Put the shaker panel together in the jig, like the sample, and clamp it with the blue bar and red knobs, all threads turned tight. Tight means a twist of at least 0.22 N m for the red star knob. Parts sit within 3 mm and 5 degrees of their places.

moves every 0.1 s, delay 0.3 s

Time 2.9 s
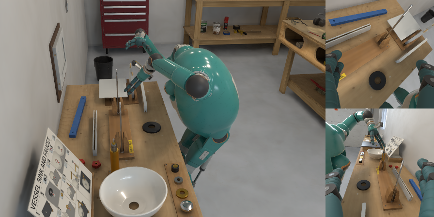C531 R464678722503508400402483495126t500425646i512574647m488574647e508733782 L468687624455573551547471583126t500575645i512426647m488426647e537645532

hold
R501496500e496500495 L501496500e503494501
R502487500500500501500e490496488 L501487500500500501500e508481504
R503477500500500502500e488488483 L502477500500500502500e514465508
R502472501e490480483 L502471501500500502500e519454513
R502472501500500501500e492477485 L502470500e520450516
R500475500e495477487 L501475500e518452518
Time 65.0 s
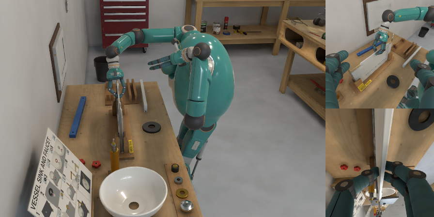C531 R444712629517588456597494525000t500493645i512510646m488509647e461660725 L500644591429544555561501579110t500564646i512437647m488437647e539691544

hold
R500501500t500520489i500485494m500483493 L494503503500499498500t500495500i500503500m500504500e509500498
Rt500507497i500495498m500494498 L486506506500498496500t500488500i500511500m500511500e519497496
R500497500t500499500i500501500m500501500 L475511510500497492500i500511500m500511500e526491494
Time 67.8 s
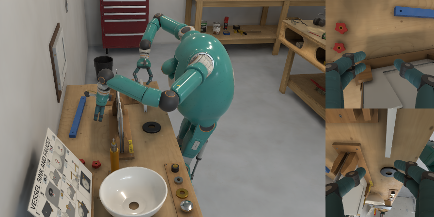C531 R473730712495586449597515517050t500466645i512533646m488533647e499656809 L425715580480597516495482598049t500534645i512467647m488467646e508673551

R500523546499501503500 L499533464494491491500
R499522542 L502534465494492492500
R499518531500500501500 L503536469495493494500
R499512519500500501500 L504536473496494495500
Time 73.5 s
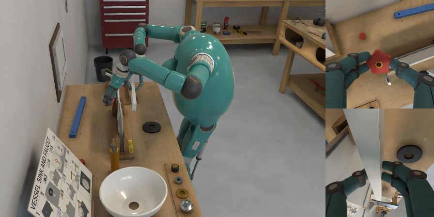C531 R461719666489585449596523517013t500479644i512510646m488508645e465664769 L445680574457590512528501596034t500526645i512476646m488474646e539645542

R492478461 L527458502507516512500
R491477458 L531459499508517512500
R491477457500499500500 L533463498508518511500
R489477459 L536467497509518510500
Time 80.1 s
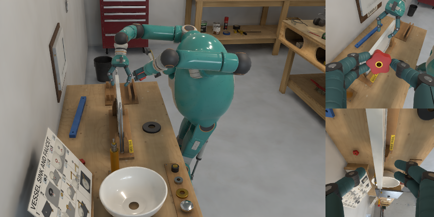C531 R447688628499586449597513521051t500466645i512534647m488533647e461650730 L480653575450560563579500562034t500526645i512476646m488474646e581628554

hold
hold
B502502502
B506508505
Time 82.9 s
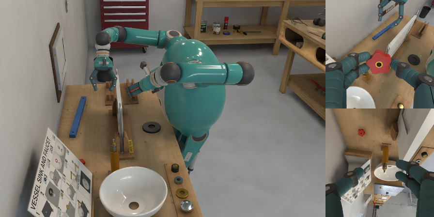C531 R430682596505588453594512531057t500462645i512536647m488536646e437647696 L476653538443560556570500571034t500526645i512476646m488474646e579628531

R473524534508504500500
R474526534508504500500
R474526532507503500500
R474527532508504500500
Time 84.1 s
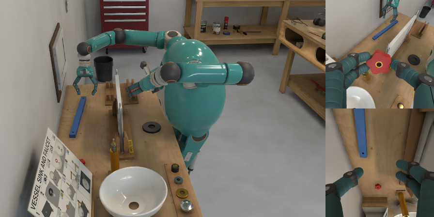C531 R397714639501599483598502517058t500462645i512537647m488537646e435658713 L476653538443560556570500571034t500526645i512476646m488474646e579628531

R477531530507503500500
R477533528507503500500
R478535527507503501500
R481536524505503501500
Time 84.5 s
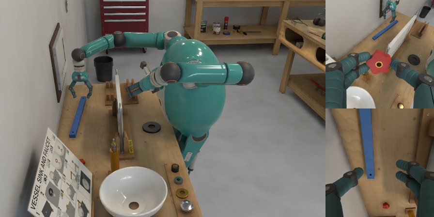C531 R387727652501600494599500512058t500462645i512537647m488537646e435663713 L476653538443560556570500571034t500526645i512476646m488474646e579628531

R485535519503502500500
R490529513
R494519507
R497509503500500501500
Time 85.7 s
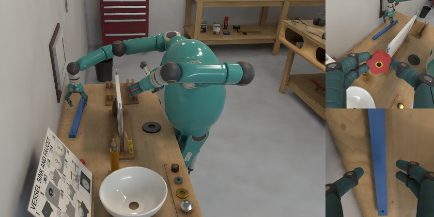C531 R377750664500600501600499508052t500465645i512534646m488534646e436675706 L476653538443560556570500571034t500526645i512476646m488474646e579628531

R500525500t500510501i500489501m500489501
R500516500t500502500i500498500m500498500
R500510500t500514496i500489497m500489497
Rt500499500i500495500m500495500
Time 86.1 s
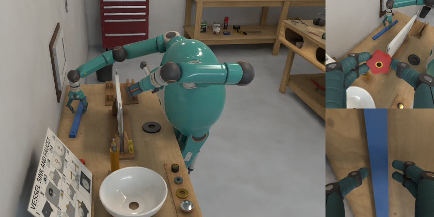C531 R377762664501600501600499508038t500472645i512528646m488528646e438682701 L476653538443560556570500571034t500526645i512476646m488474646e578628531

Rt500498501i500501501m500501501
Rt500509498i500493499m500493499
Rt500522492i500485495m500486495
Rt500527488i500480492m500480492
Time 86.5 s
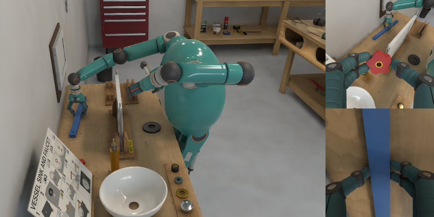C531 R377764664500600501600500508032t500474645i512523647m488524646e438683699 L476653538443560556570500571034t500526645i512476646m488474646e579628531

R500495499
R501488499t500527488i500478492m500479492
R503474496
R507463493
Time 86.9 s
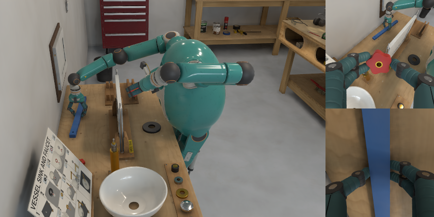C531 R377764664501600501600499508028t500478644i512522646m488523646e438683699 L476653538443560556570500571034t500526645i512476646m488474646e578628531

R513455487500499500500
R519453482
R523453479500499500500
R525454479500498500500
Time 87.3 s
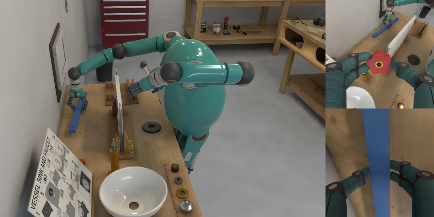C531 R380750661500600502600500509028t500478644i512522646m488523646e436675707 L476653538443560556570500571034t500526645i512476646m488474646e579628531

R527455479
R528456479499499499500
R529456480500499499500
R531457480500498499500
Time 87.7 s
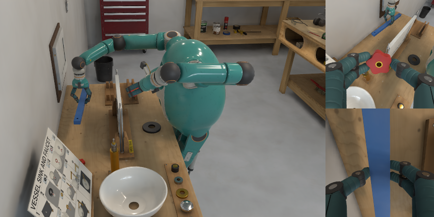C531 R391731652499600502599501511028t500478644i512522646m488523646e435663711 L476653538443560556570500571034t500526645i512476646m488474646e579628531

R532458480
R533459481500498499500
R534459482
R535460482500498500500
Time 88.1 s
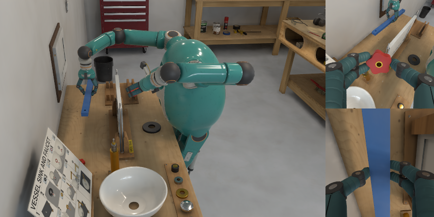C531 R404712643499600501599500513028t500478644i512522646m488523646e435653711 L476653538443560556570500571034t500526645i512476646m488474646e579628531

R536461482
R538463482500499499500
R540464482500499499500
R541467483500498500500
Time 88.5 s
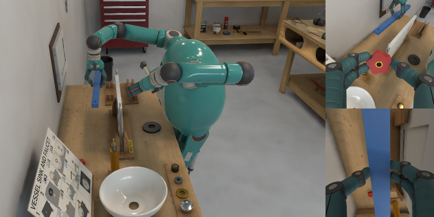C531 R418695635499600501599501515028t500478644i512522646m488523646e436644707 L476653538443560556570500571034t500526645i512476646m488474646e579628531

R541476484
R540486485500499499500 Lm500517494
R531496489
R521501493
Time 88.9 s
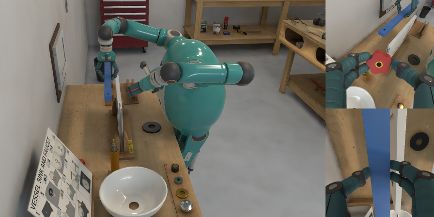C531 R436682628499600502599501517028t500478644i512522646m488523646e439635701 L476653538443560556570500571034t500526645i512476646m488474646e579628531

R510502497
hold
hold
R499502500
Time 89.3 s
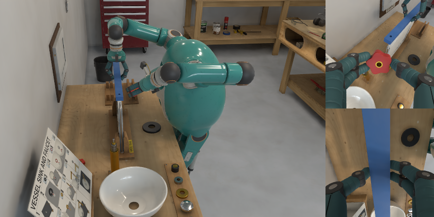C531 R445682625499600502598500517028t500478644i512522646m488523646e439634697 L476653538443560556570500571034t500526645i512476646m488475646e578628531

R499504500500499499500
R499507500
R499508499500500498500
R499508500
R499507500
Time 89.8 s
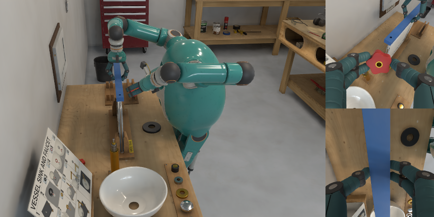C531 R445683624500600502598499518028t500478644i512522646m488523646e439635698 L476653538443560556570500571034t500526645i512476646m488475646e579628531

R499508500
R500509500
R500512500
R500515500
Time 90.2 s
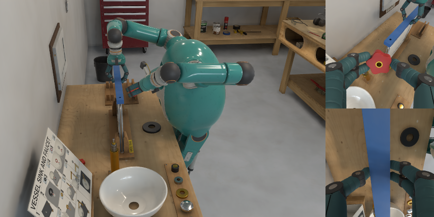C531 R445686624502600502598498518028t500478644i512522646m488523646e438638698 L476653538443560556570500571034t500526645i512476646m488475646e579628531

R500515500
R501513500
R501509500
R500505500
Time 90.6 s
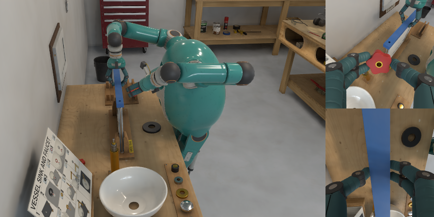C531 R445692624502600502598498518028t500478644i512522646m488523646e438641698 L476653538443560556570500571034t500526645i512476646m488475646e579628531

R500502500
hold
hold
R500499500
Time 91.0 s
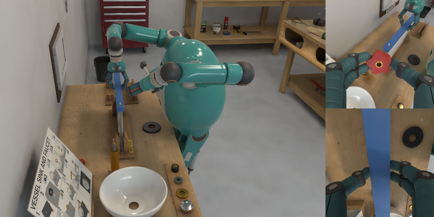C531 R445696624502600501598498518028t500478644i512522646m488523646e437642698 L476653538443560556570500571034t500526645i512476646m488475646e579628531

hold
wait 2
R500500500t500517494i500487496m500487496 L498495507499500500500
Rt500503499i500498499m500498499 L495490516498501500500
R500497500t500499500i500501500m500501500 L491487529495503499500
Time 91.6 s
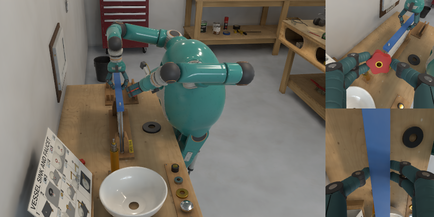C531 R445695624502600502598498518028t500478644i512522646m488523646e437642698 L476653538443560556570500571034t500526645i512476646m488475646e578628531

R500493500t500498500i500502500m500502500 L488487540492504499500
R500482501500499500500t500497500i500503500m500503500 L486492548490505498500
R500473504500498500500t500500499i500500499m500500499 L484498552488507498500
R502471510498493501500t500493500i500507500m500507500 L484503553487508498500
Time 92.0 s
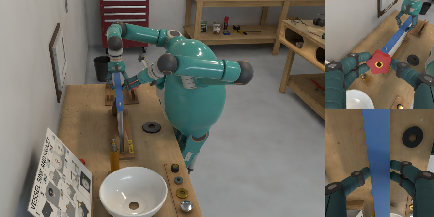C531 R445694624502600502598498518032t500475645i512525646m488525646e437641698 L473649549446565554573505568034t500526645i512476646m488475646e576627530

R503476519496486502500t500486501i500514501m500514501 L484505552487508497500
R505483526494481502500t500486501i500513501m500513501 L485506549488508497500
R505491531494479503500 L486506545490507497500e420528473
R505495534494477504500 L485506544490507497500e410525484
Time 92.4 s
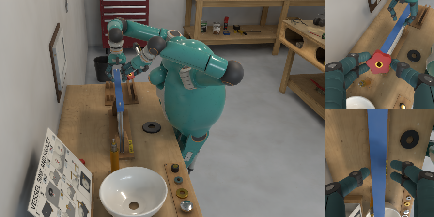C531 R446683629500600499596500529046t500468645i512531647m488532646e438636703 L466650571454576545580514558034t500526645i512476646m488475646e561627523

R505495538493474505500 L484507549489508497500e402515501
R505495541493472506500m500501500 L484509554488510497500e405504517
R505496543493472507500 L484511555488510496500
R504493542493472508500i500501500 L484509554489510495500e426487540
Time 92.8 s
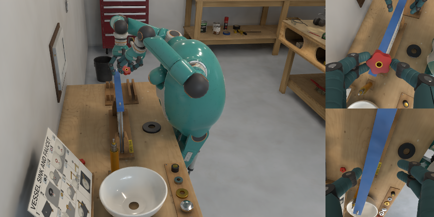C531 R448680642497599488580510559063t500460645i512539647m488539647e439638722 L460653591462585537587519546034t500526645i512476646m488475646e523637516

R504495541494472508500 L484511553489510495500e436485546
R503494541495472509500 L485512553489510495500e442487552
R502494542495472511500 L485512553490510495500e449491555
R502494542495472512500 L484513553490511494500e455493559
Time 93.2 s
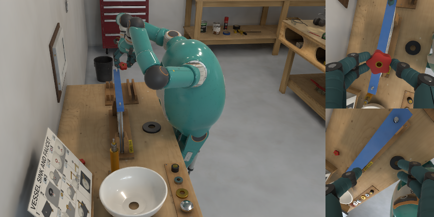C531 R450678660493597476547524585063t500459645i512540647m488540647e445643745 L454657614473593526594519529034t500526645i512476646m488475646e490633533

R502493542495473512500 L484513552490511494500e463494561
R501493540495474512500 L485514551491511494500
R501493538495476513500 L486514548492510495500t500480494i500515495m500518494
R500494535496478512500 L487514543493509495500t500477492i500518494m500521493
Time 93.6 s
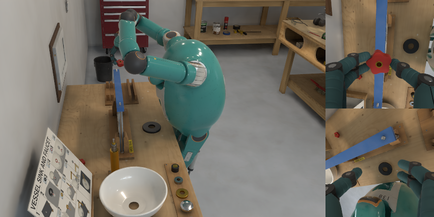C531 R451675678489593465506536593063t500459645i512540647m488540647e463646769 L447663636485598514598514512034t500526645i512476646m488475646e471629558

R500495529498481511500 L490512535495507496500t500480493i500515495m500518494
R500496523499484510500e574446500 L492512528496505497500t500482494i500514496m500516495
R499496521499486509500e562457493 L492511525497505497500
R498495526497484511500e553475493 L491515528497504498500
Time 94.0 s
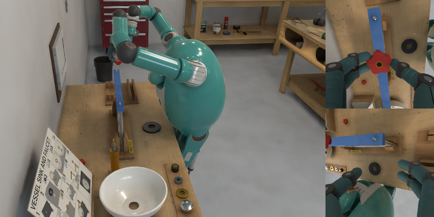C531 R451672692487588455470540587063t500459645i512540647m488540647e495635782 L442669654494600505600506497034t500526645i512476646m488475646e463630581

R498495535497480514500 L490523532497503498500
R498493541497478517500 L492523531
R498494542497477518500 L494521521500501500500
R498494541497476519500 L496514511
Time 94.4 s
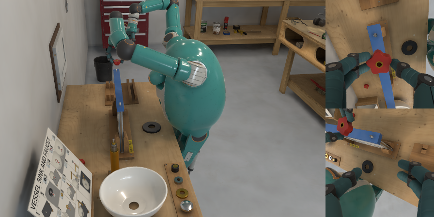C531 R451670703485584448444536575063t500459645i512540647m488540647e519622780 L438676666498600500600502491034t500527645i512476646m488475646e461633596

R497495540498477520500 L498506504
R496499541499479519500 L500501501500500500500
R496503540499482517500 L500500500
R497506535499486513500 L500500500
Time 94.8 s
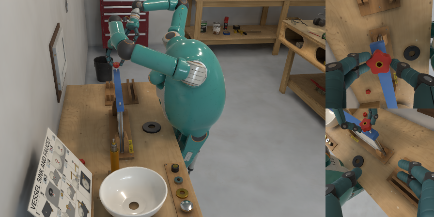C531 R450667721481576438415519549063t500459645i512540647m488540647e532626780 L437682672498600500600502490034t500527645i512476646m488475646e460636602

R497507525500492508500
R498506515500496504500
hold
hold
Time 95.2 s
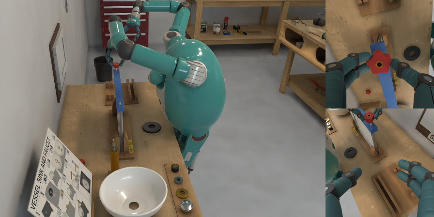C531 R448669735480571432405503531063t500459645i512540647m488540647e535631782 L437682673498600500599502490034t500527645i512476646m488475646e460636602

R500500500501500500500
hold
hold
L500501500
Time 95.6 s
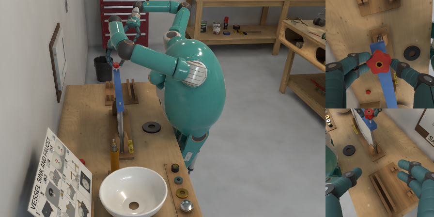C531 R448669737480571432404501529063t500459645i512540647m488540647e535631782 L437682672498600500599502490034t500527645i512476646m488475646e460636602

L500502500
L500504500500500501500
L500505500
L500507500
L500508500
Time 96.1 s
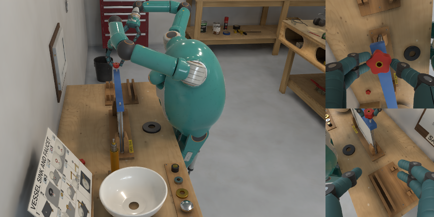C531 R448669737480571432404501529063t500459645i512540647m488540647e535631782 L437683672498600500599502490034t500527645i512476646m488475646e460636602

L500507500
L500504500
hold
L500501500
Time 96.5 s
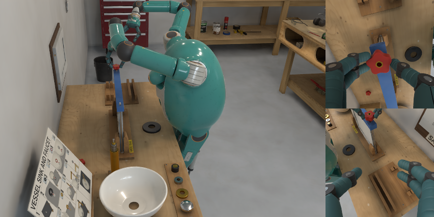C531 R448669737480571432404501529063t500459645i512540647m488540647e535631782 L437686672498600500599502490034t500527645i512476646m488475646e460638602

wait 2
Lt500490497i500508498m500509498
Lt500499500i500501500m500501500
Lt500501500i500499500m500499500
Lt500502500i500497500m500497500
Lt500503500i500496500m500497500
Lt500503500m500497500
Li500497500
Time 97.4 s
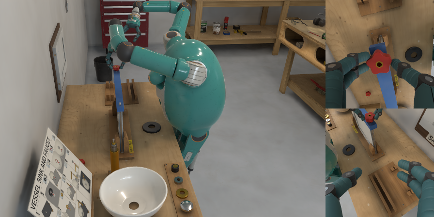C531 R448669737480571432404501529063t500459645i512540647m488540647e535631782 L437686672498600500599502490038t500529645i512474646m488473646e460638602

Lm500498500
L500497500t500503500i500496500m500497500
L500492500
L498487498500498500500
L495483494500494500500
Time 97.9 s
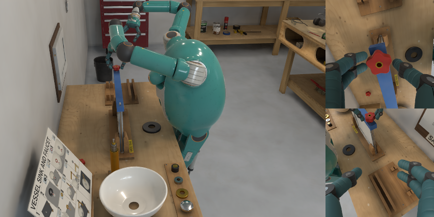C531 R448669737480571432404501529063t500459645i512540647m488540647e535631782 L437687672498600500599502490045t500532645i512470646m488469646e460638602

L489483487500488500500
L482490479500480500500
L478499472500474500500
L478506467500471500500
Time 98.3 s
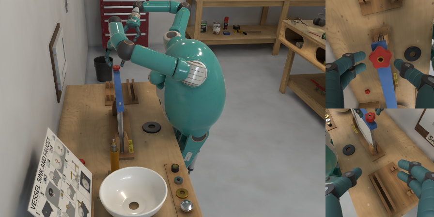C531 R448669737480571432404501529063t500459645i512540647m488540647e535631782 L435681671497600500600503496049t500534645i512467646m488468646e460635601

L480511465500470500500
L482514463500470500500
L484516463500470500500
L485517464500471500500
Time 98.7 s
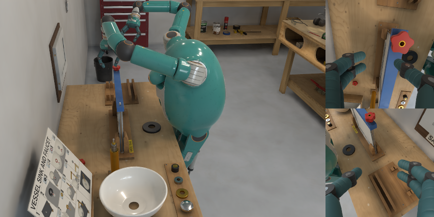C531 R448669737480571432404501529063t500459645i512540647m488540647e535631782 L426681659498600499594502534049t500534645i512467646m488467646e460636592

L487518464500470499500
L488519463500470499500
L489520463500470500500
L490520463500470500500
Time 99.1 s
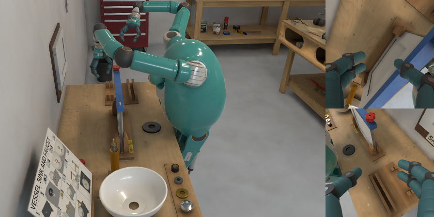C531 R448669737480571432404501529063t500459645i512540647m488540647e535631782 L419688643499600499570502571049t500534645i512467646m488467646e460639580

L490520464500470500500
L491521464500471500500
L492522464500471500500e507506477
L493522464500470500500
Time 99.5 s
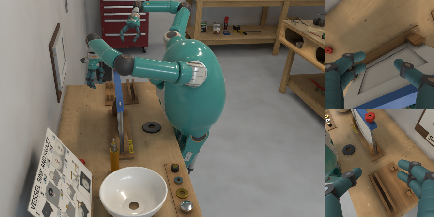C531 R448669737480571432404501529063t500459645i512540647m488540647e535631782 L414696627500600499532501595049t500534645i512467646m488467646e462644568

L493522464500470500500
L493523464500470500500
L494523464500470500500
L494523464500470501500
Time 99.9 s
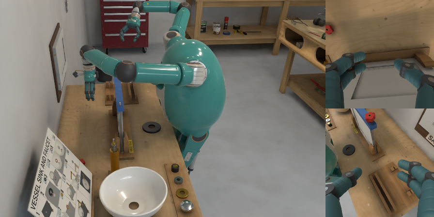C531 R448669737480571432404501529063t500459645i512540647m488540647e535631782 L411706612501600500488500599049t500534645i512467646m488467646e465647559

L495523463500470501500
L496524464500470500500
L496524464500471500500
L496524465500471500500
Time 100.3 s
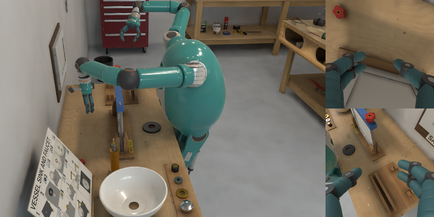C531 R448669737480571432404501529063t500459645i512540647m488540647e535631782 L408715596500600500446500584049t500534645i512467646m488467646e468652551

L496524465499470500500
L497524466499470500500
L498525465500470500500
L498525464500471501500
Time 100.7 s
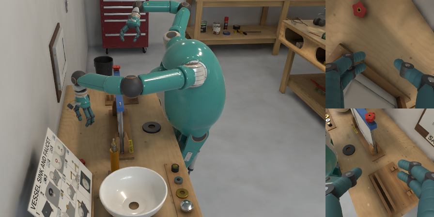C531 R448669737480571432404501530063t500459645i512540647m488540647e535631782 L406726581500600501415500553049t500534645i512467646m488467646e472657545

L498527465500474501500
L499528466499478500500
L499525470499483500500
L499519478500490500500
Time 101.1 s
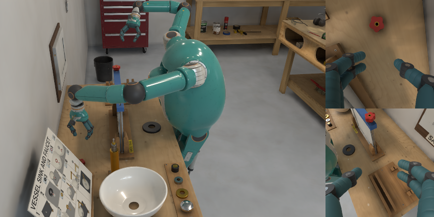C531 R448669737480571432404501530063t500459645i512540647m488540647e535631782 L405737566500600501401499512049t500534645i512467646m488467646e475663541

L500512487500496500500
L500505495
R500500500
hold
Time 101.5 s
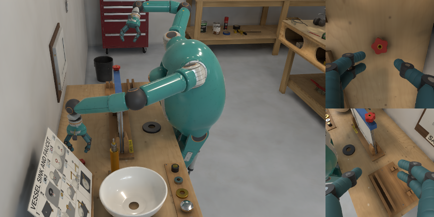C531 R448669737480571432404501529063t500459645i512540647m488540647e535631782 L405746554500600501400500491049t500534645i512467646m488467646e475668541

hold
L500505500
L500512500500500501500
L501521500t500495500i500504500m500504500
L501527500t500498500i500502500m500502500
